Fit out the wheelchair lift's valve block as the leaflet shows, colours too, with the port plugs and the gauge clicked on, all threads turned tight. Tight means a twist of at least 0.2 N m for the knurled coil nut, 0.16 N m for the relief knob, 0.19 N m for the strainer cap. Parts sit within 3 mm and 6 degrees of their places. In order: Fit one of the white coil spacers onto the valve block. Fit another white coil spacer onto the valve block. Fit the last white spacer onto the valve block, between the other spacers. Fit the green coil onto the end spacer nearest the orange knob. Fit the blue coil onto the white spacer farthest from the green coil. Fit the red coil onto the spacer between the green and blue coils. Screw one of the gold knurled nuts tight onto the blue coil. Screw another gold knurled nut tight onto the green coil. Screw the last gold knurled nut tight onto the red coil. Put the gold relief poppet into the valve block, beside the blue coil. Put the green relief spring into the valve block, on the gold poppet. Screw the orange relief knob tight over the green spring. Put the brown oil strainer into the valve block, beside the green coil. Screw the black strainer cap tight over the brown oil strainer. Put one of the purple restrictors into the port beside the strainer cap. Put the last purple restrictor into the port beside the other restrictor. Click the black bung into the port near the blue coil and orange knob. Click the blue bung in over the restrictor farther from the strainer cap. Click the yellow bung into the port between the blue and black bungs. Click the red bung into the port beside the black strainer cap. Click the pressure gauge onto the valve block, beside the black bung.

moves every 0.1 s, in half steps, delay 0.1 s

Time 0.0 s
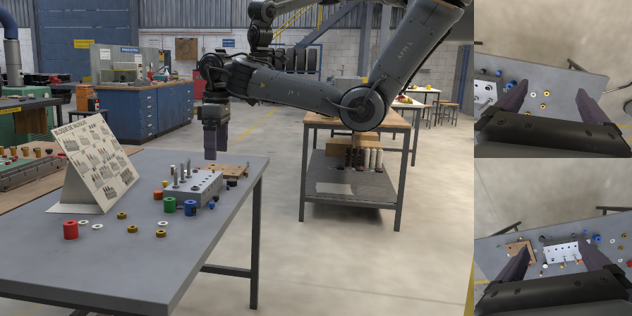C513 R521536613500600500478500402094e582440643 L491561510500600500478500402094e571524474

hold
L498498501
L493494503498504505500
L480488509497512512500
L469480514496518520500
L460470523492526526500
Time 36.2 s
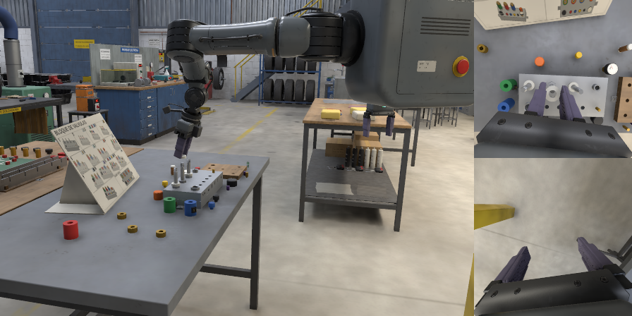C513 R642573661500600500405500470094e699477622 L454585605472596509534501594028e469490530

L500512500
hold
hold
hold
hold
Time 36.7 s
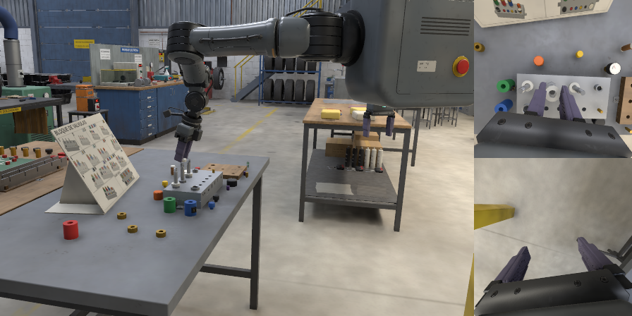C513 R642573661500600500405500470094e699477622 L454587605472596510534500594028e469491531

L500504500
L500506500
L500510500
L500514500
L500524500
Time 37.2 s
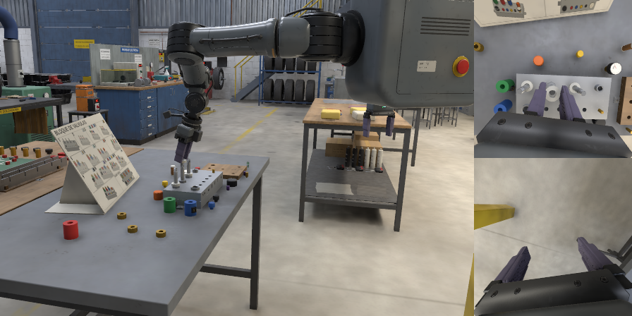C513 R642573661500600500405500470094e699477622 L454588605472596510534500594028e469492531

L500534500
L500540500
L500542500
L500542500
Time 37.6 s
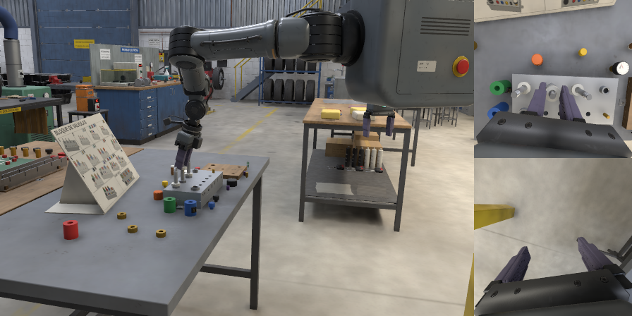C513 R642573661500600500405500470094e699477622 L454594605473596510534500594028e470495533

L500540500
L500530500
L500518500
hold
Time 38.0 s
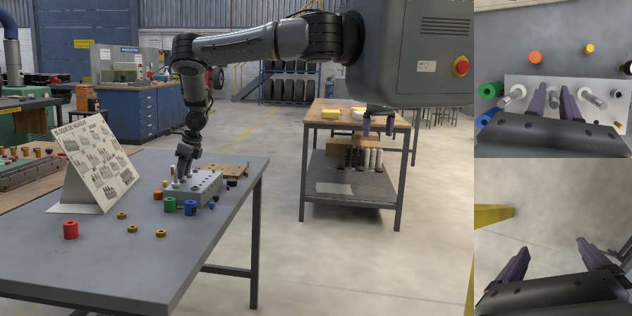C513 R642573661500600500405500470094e699477622 L454604605472596510534500594028e471499535

L500502500
hold
hold
L500502500500500500523
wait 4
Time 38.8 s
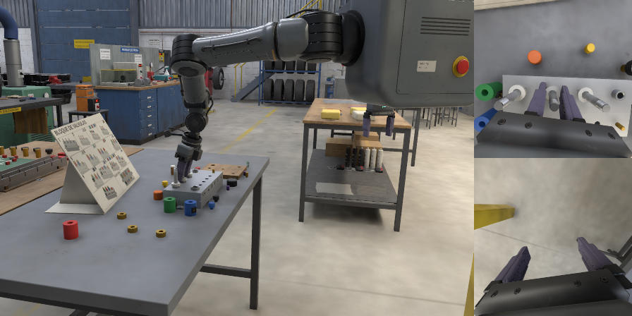C513 R642573661500600500405500470094e699477622 L454604605472596510534500594028e471499535

hold
hold
hold
L500484500
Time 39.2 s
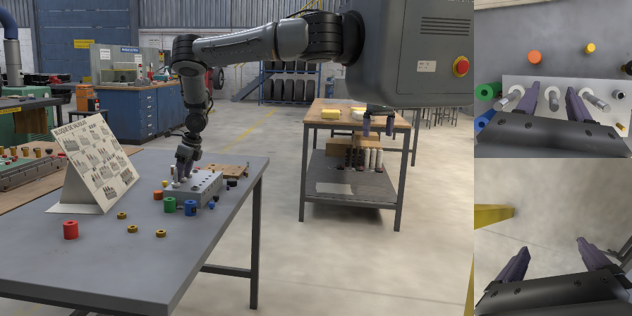C513 R642573661500600500405500470094e699477622 L454605605472596510534500594051e471499535

L500458500
L498430501
L500412500e490460478
L498420486498510496500e488460468
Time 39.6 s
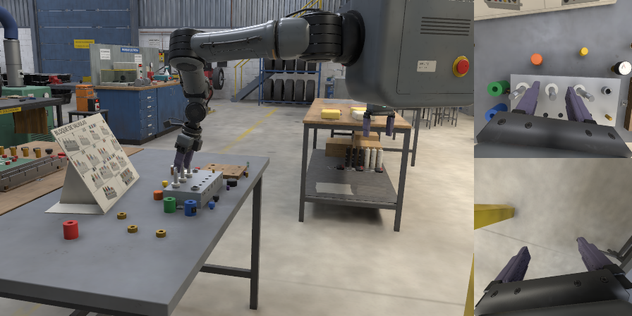C513 R642573661500600500405500470094e699477622 L454594605472596510534500594051e470496533

L496448462496526491500
L493478426492546486500
L489494399488564483500
L487512385485572482500
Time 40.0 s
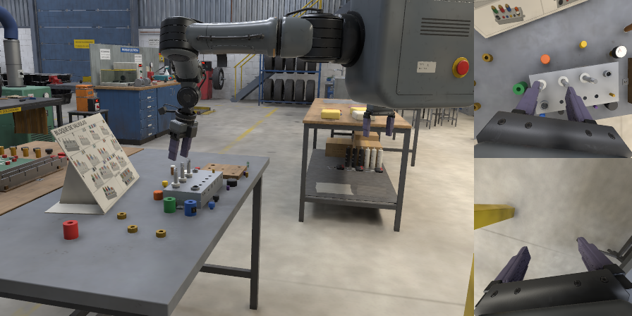C513 R642573661500600500405500470094e699478622 L453584594482598512557501582051e467489520

L488528382483572481500
L493550402482568484500e502504462
L494570434482558490500e502506504
L496576467489540494500e500512529
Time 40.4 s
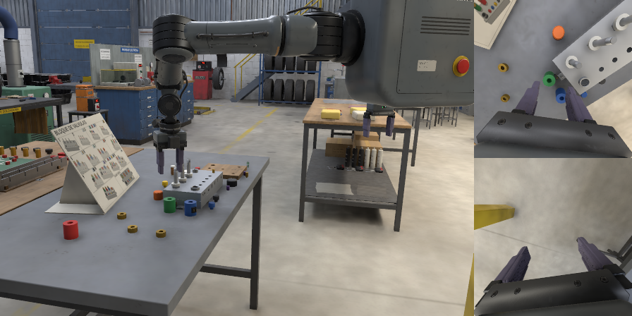C513 R642573661500600500405500470094e699477622 L450592571499600504591500542051e466490504

L499568489495518498500
L499554498
L500540500
L500524500
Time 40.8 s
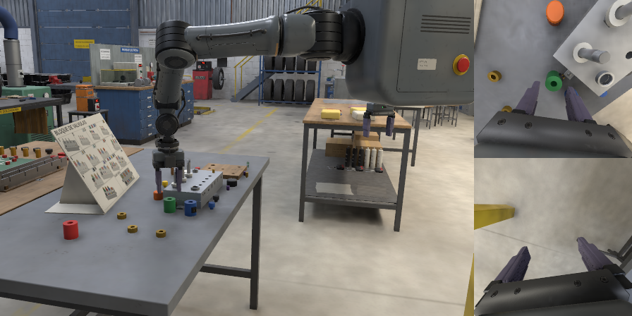C513 R642573661500600500405500470094e699477622 L450606568500600499596500530051e466493510

L500510500
hold
hold
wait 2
L501516502
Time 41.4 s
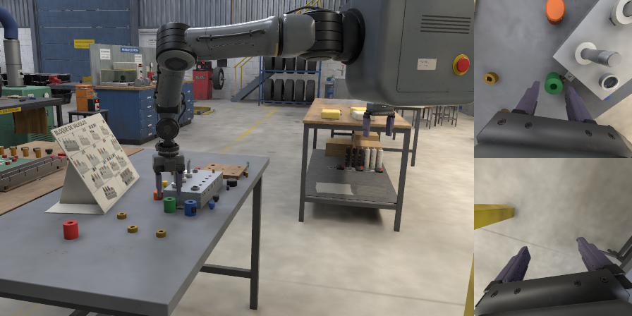C513 R642573661500600500405500470094e699477622 L450608568500600500595500530051e466494511

L502530504
L501528502
L500518500
L500508500
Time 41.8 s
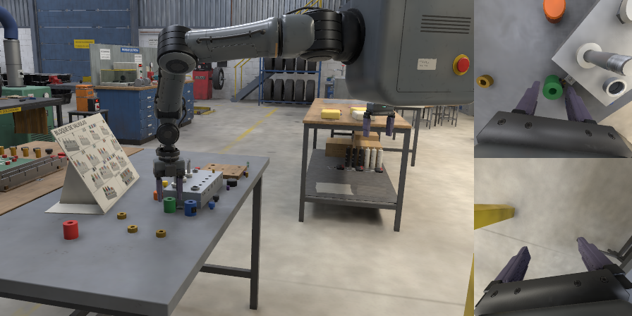C513 R642573661500600500405500470094e699477622 L450612568500600500595500530051e466496513

hold
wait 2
L500502500
hold
L500500500
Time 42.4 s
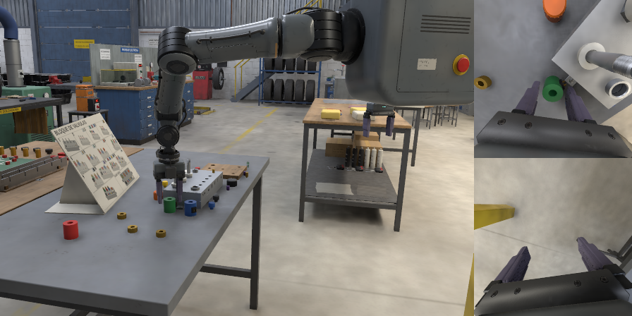C513 R642573661500600500405500470094e699477622 L450614568500600500595500530051e466497514

hold
L500500500500500500481
L500500500
hold
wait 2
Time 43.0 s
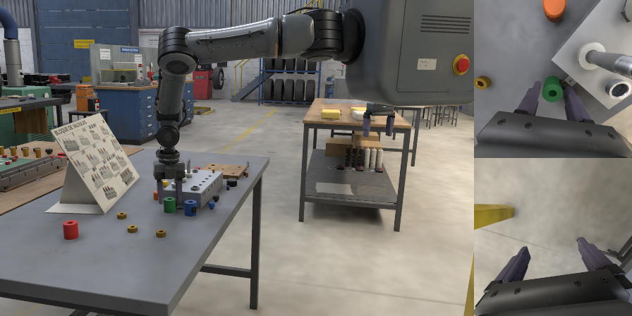C513 R642573661500600500405500470094e699477622 L450614568500600500595500530040e466497514

hold
L500496500500498500500
L500476500500486500494
L500454500500468500500
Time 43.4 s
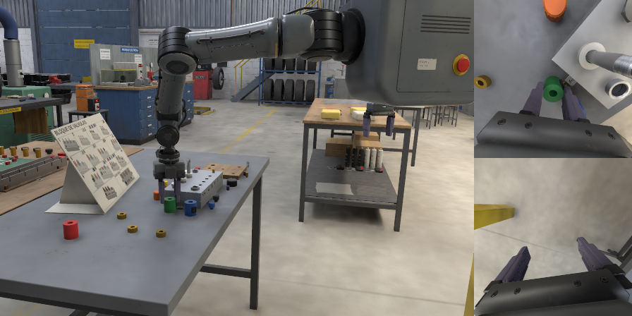C513 R642573661500600500405500470094e699477622 L450613568500600500595500532037e466497514

L499434503500440500500
L498424505500418500500
L500420509500408500500
L501420511500406500500
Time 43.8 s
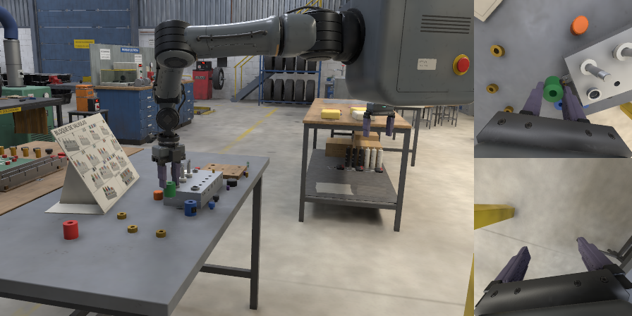C513 R642573661500600500405500470094e699477622 L450598569500600500568500573037e466493508

L503422516500408500500
L502424523500406500500
L501430537499406498500e497482523
L504440551499408498500e498484543
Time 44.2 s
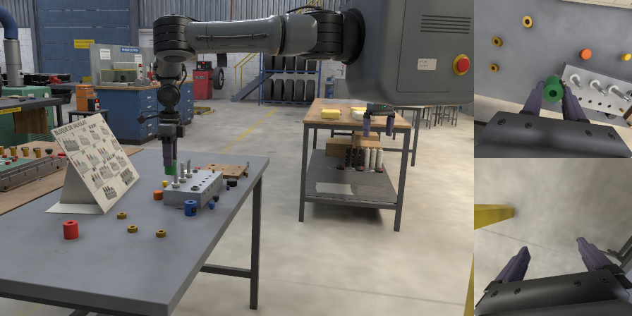C513 R642573661500600500405500470094e699477622 L450581573500600501503499600037e466490505

L505456564498408501500e501488559
L508478565498414501500e505482564
L505504548500434500500e506480552
L502522528500456500500
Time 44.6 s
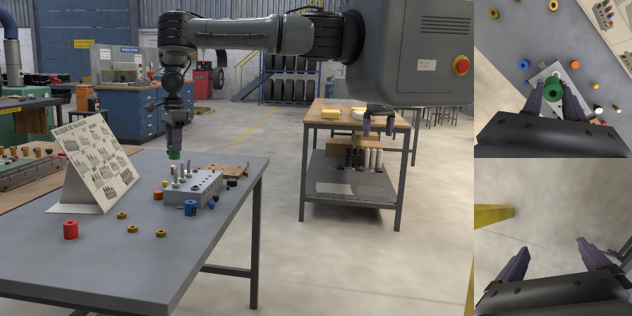C513 R642573661500600500405500470094e699477622 L452574586500600500441500581037e466486516

L502532508500478500500
L501530502
L498518501
hold
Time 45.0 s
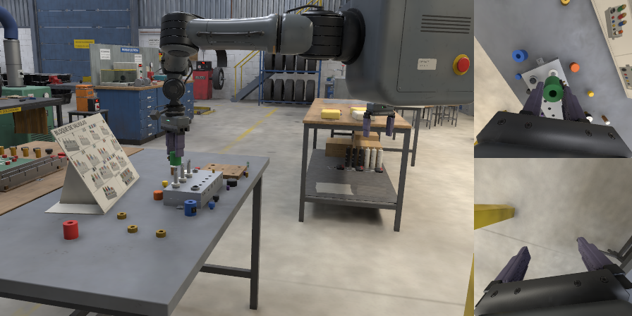C513 R642573661500600500405500470094e699477622 L452580588500600500430500572037e467486521

L500500500
hold
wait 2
L497502499
L497506499
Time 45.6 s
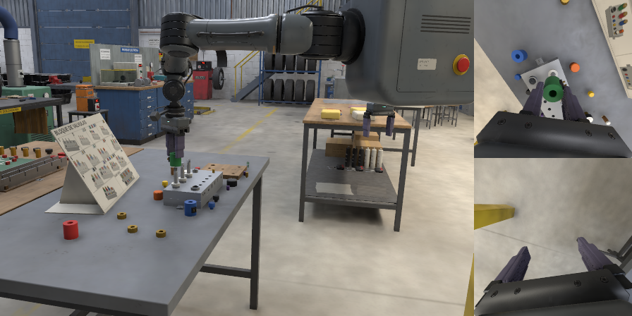C513 R642573661500600500405500470094e699477622 L452581588500600500430500572037e467487521

L499510498
L500512500
L500522500
L500532500
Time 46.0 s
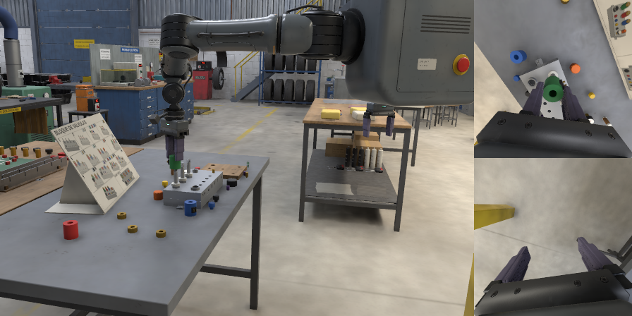C513 R642573661500600500405500470094e699477622 L452583588500600500430500572037e467488522

L500540500
L500540500
L500534500
L500526500
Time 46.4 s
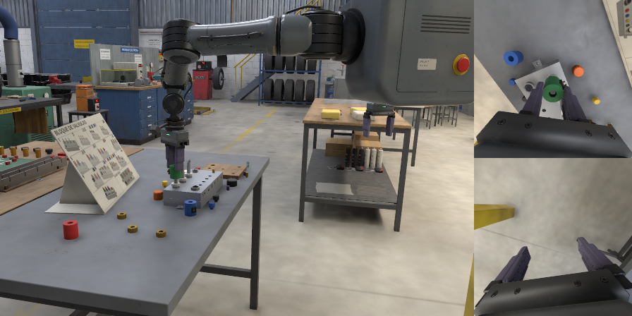C513 R642573661500600500405500470094e699477622 L452592588500600500430500572037e467491524

L500520500
L500512500
hold
hold
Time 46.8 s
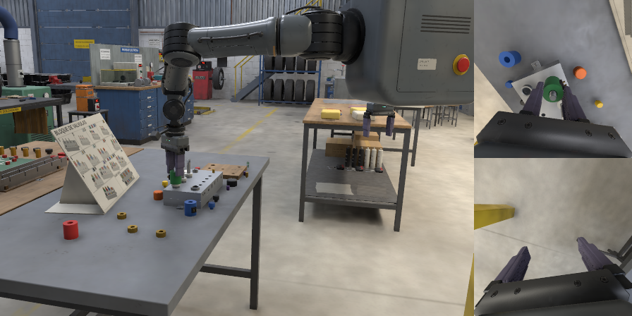C513 R642573661500600500405500470094e699477622 L452596588500600500430500572037e468493525

L500500500500500500514
hold
hold
hold
hold
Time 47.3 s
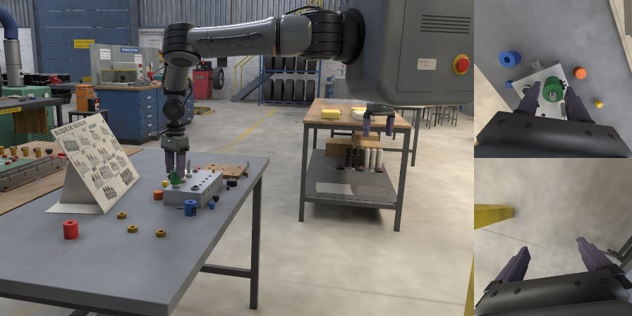C513 R642573661500600500405500470094e699477622 L452596588500600500430500572051e468493525

hold
L500496500
L500472500
L501448497500498500500
L511448480500488500500
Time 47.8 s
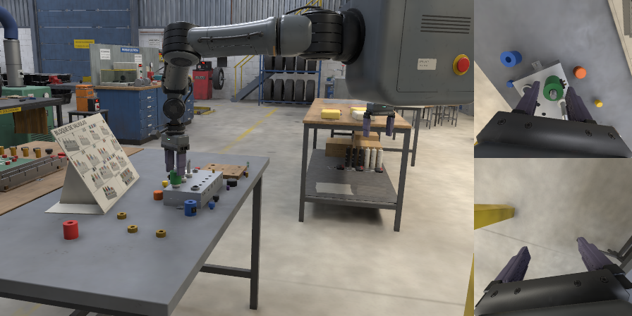C513 R643573661500600500405500470094e699477622 L452593588500600500430500572051e467492524

L524464456500474500500
L543494425500462500500
L556522406500454500500
L557552408499450498500
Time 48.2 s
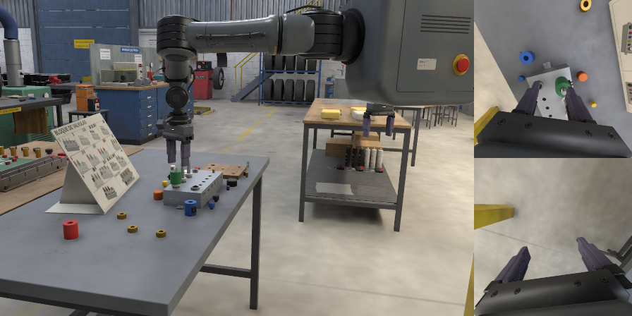C513 R642573661500600500405500470094e699477622 L457586579499600500419499558051e466489512

L546572426499452498500
L527572457500462500500
L513564481502474499500
L504550494
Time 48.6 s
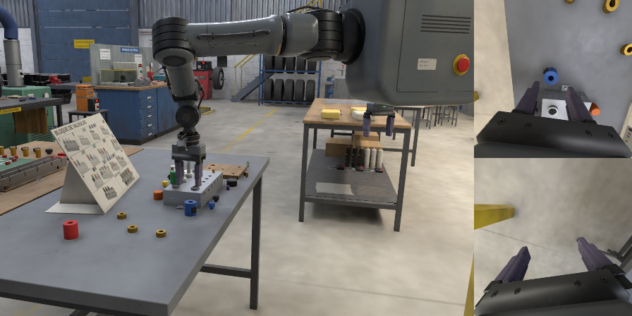C513 R642573661500600500405500470094e699477622 L467600563500600500404500527051e466492500

L499536498500498500500e499506516
L498518501e499498512
L499504503
hold
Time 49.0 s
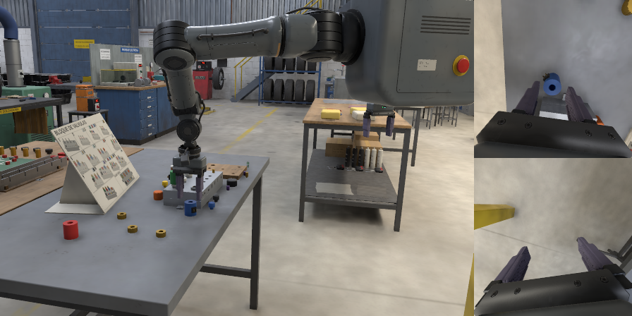C513 R642573661500600500405500470094e699477622 L467608562500600500402500522051e466494503

hold
L500500500
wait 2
L503516501
L503530503
L503528503
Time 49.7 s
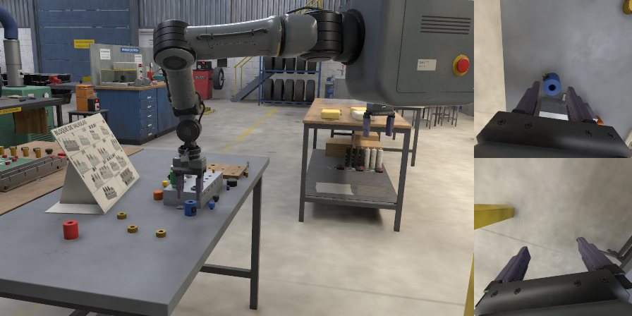C513 R642573661500600500405500470094e699477622 L467609562500600500402500522051e466494504

L500516500
L499508498
hold
hold
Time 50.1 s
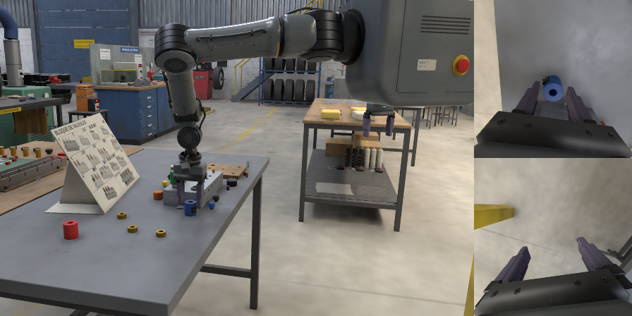C513 R642573661500600500405500470094e699477622 L467613562500600500402500522051e466496506

hold
hold
L500500500500500500481
hold
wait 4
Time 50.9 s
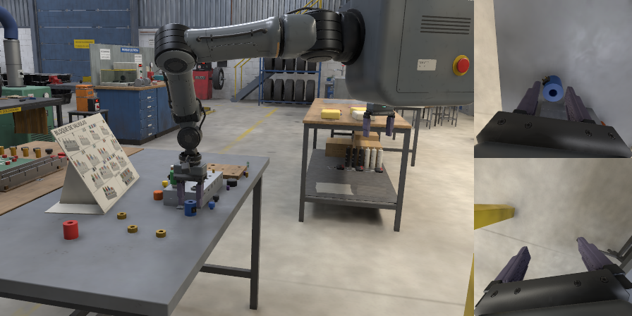C513 R642573661500600500405500470094e699477622 L467614562500600500402500522042e466496506

hold
hold
L500486500500508500495
L499460503500522500500
L497434512500546500500
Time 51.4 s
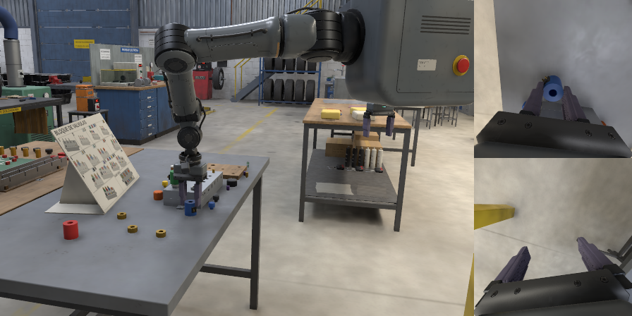C513 R642573661500600500405500470094e699477622 L468613562500600500403500525037e466495505

L495416527500574500500
L493414543500590500500
L491420561500594500500
L488432576500596500500e497480556
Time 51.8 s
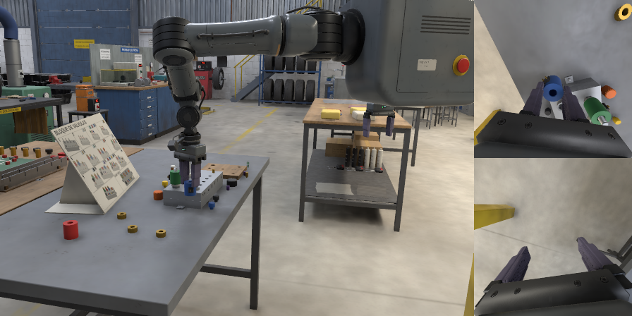C513 R642573661500600500405500470094e699477622 L467596568500600501427500568037e466491503

L486444585498596501500e502474576
L483452589500596500500
L485460593500596500500
L486464594501594502500
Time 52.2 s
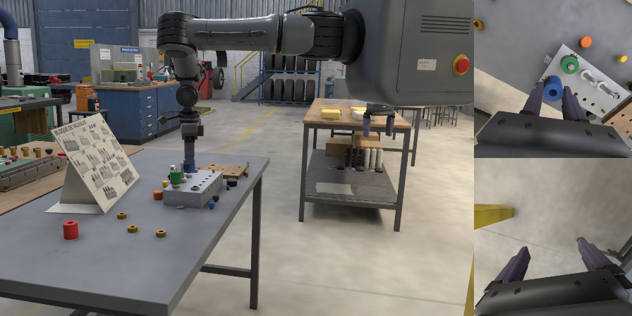C513 R642573661500600500405500470094e699477622 L464583585501600500492500600037e466487518

L487466596501594502500
L484472595500596500500
L484476595500594500500e542480602
L487488583503580501500e545484589
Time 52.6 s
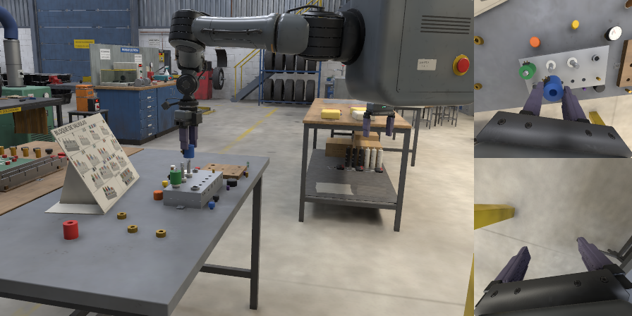C513 R642573661500600500405500470094e699477622 L461576606501600499560500580037e472483538

L490508560503560501500
L494524529501536502500
L498530510500514500500
L499524503
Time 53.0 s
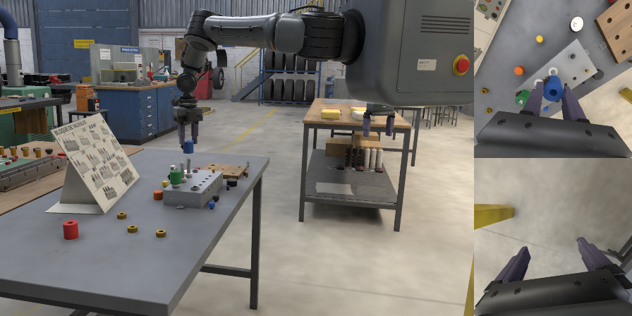C513 R642573661500600500405500470094e699477622 L459577620500600500589500545037e480482553

L500512500
hold
hold
hold
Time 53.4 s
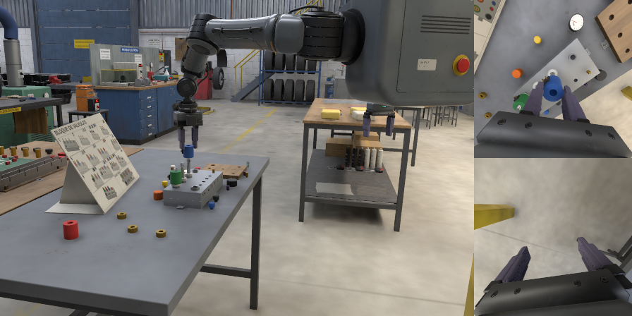C513 R642573661500600500405500470094e699477622 L459580620500600500590500544037e480484554

hold
L500502500500502500500
L499506498
L499510498
L500514500
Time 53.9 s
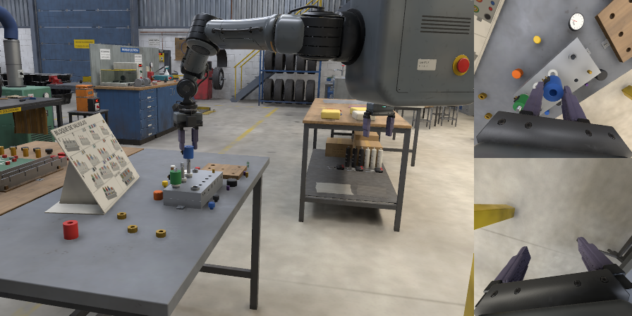C513 R642573661500600500405500470094e699477622 L459581620500600500590500543037e480485554

L501524502
L500534500
L499538498
L500538500
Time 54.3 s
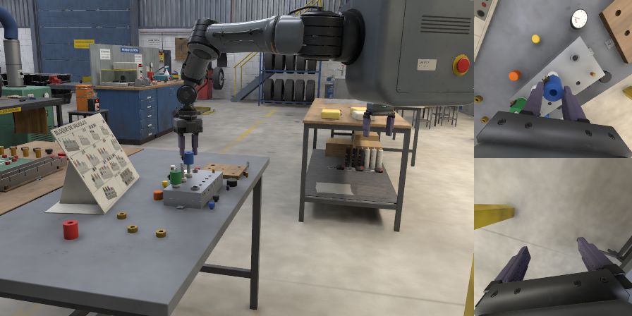C513 R642573661500600500405500470094e699477622 L459588620501600500590500543037e481488556

L500534500
L500530500
L498520501
L498512501
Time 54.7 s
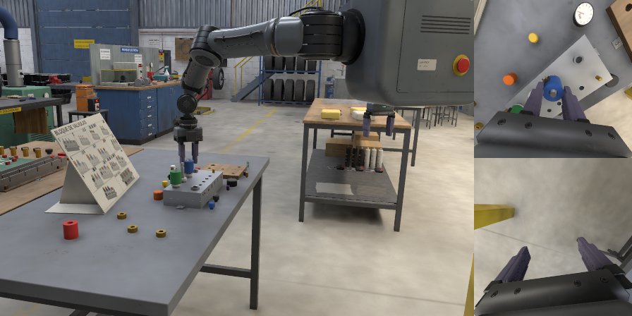C513 R642573661500600500405500470094e699477622 L459594620500600500590500543037e482492557

hold
hold
hold
L500502500501500502515
hold
